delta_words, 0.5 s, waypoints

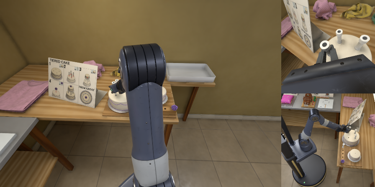R -167 512 639, -50 59 64, 79 0 61, 15. Base. Camera 693, 0 66 75, 100 0 0

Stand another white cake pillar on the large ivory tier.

R down 32 close 7 B500500500
